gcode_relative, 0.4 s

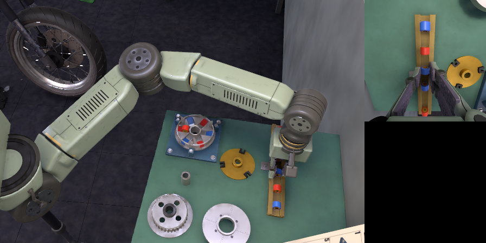R 812 1 893, 0 0 -100, -94 35 0, 19. Base. Camera 509 -368 1694, 9 57 -82, 99 -17 -1

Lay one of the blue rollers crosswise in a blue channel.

G91 G1 X-5.2 Y5.1 Z40.6 A0.0 B0.0 C-4.8 S14.6
